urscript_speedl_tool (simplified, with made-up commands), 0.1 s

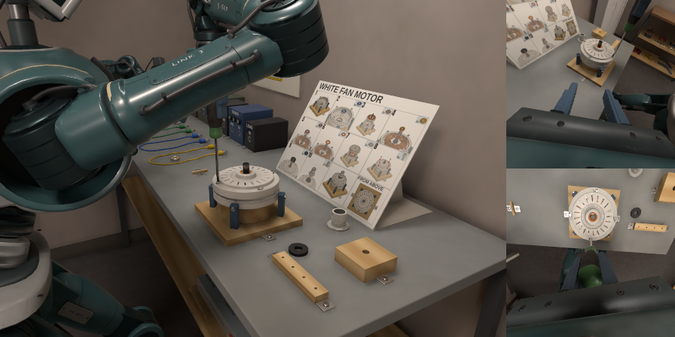R -77 172 771, 1 100 1, 72 0 -70, 29. L -208 242 977, 65 55 -52, -62 -1 -78, 48. Base. Camera 436, 0 36 93, 100 0 0

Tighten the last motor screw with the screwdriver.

right: speedl(in_tool([0.004, 0.004, 0.000, 0.00, -0.01, 2.19]), a=5)
right: rq_move(252)
left: speedl(in_tool([0.000, 0.000, 0.000, 0.00, 0.00, 0.00]), a=5)
left: rq_move(143)
set_base([0.000, 0.000, 0.00])
